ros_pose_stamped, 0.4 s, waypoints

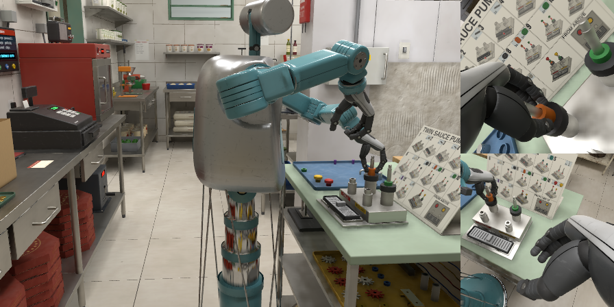R 258 -323 334, -35 43 -83, 94 13 -33, 40, tips 15 19 125, 21 74 125, 4 74 125. L 457 -4 138, 1 3 -100, -100 5 -1, 18, tips 15 -31 124, 24 -63 125, 6 -65 125. Base. Camera -53 -1414 529, 1 97 -23, 100 -1 0
right_pose: {position: {x: 0.2581, y: -0.3227, z: 0.3344}, orientation: {x: -0.660, y: -0.693, z: -0.037, w: 0.289}}
right_gripper: {position: 0.0402}
right_thumb: {thumb_x: 0.0152, thumb_y: 0.0190, thumb_z: 0.1246}
right_index: {index_x: 0.0211, index_y: 0.0744, index_z: 0.1251}
right_middle: {middle_x: 0.0042, middle_y: 0.0740, middle_z: 0.1249}
left_pose: {position: {x: 0.4571, y: -0.0038, z: 0.1377}, orientation: {x: -0.691, y: 0.723, z: 0.007, w: 0.017}}
left_gripper: {position: 0.0181}
left_thumb: {thumb_x: 0.0150, thumb_y: -0.0308, thumb_z: 0.1242}
left_index: {index_x: 0.0242, index_y: -0.0626, index_z: 0.1250}
left_middle: {middle_x: 0.0064, middle_y: -0.0651, middle_z: 0.1252}
base: {forward: 0.0000, left: 0.0000, turn_left: 0.000}

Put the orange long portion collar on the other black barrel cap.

right_pose: {position: {x: 0.2585, y: -0.3229, z: 0.3342}, orientation: {x: -0.660, y: -0.693, z: -0.037, w: 0.289}}
right_thumb: {thumb_x: 0.0153, thumb_y: 0.0191, thumb_z: 0.1246}
right_index: {index_x: 0.0211, index_y: 0.0739, index_z: 0.1252}
right_middle: {middle_x: 0.0041, middle_y: 0.0736, middle_z: 0.1242}
left_pose: {position: {x: 0.4571, y: -0.0037, z: 0.1373}, orientation: {x: -0.691, y: 0.723, z: 0.008, w: 0.016}}
left_gripper: {position: 0.0205}
left_thumb: {thumb_x: 0.0150, thumb_y: -0.0298, thumb_z: 0.1242}
left_index: {index_x: 0.0241, index_y: -0.0645, index_z: 0.1252}
left_middle: {middle_x: 0.0064, middle_y: -0.0667, middle_z: 0.1252}
base: {forward: 0.0000, left: -0.0001, turn_left: 0.000}
